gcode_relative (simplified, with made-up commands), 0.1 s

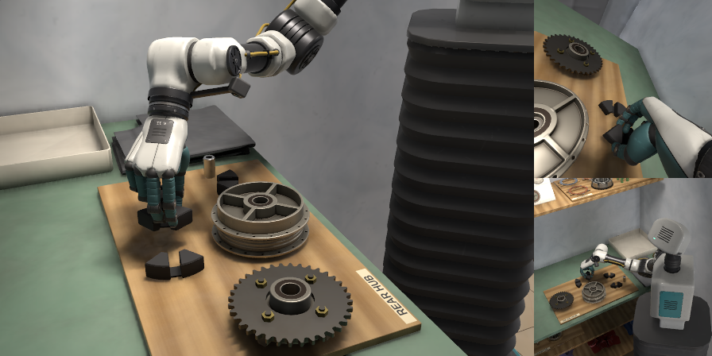R 523 -457 70, 0 -1 -100, 99 10 0, 25, tips 14 22 124, 23 65 126, 6 59 123, -10 40 62, -21 40 56. Base. Camera 1164 -125 471, -86 -25 -44, -28 96 0

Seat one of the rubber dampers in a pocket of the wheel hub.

G91 G1 X-9.0 Y8.6 Z14.0 A-0.1 B-0.1 C1.5 S4.5
M100 (middle) 0.6 0.8 1.0
M100 (ring) 0.0 0.0 -1.3
